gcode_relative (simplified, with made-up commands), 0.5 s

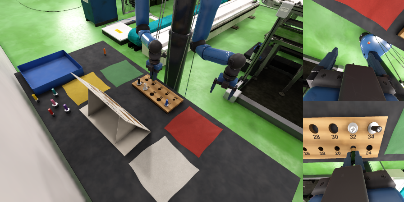R 305 17 87, 0 -1 -100, -10 -100 1, 13. L 250 440 122, 0 0 -100, 0 -100 0, 94. Base. Camera 1034 413 786, -58 -32 -75, -51 86 3

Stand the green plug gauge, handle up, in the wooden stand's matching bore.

T1 G91 G1 X0.5 Y0.5 Z-3.1 A0.0 B0.0 C0.0 S0.4
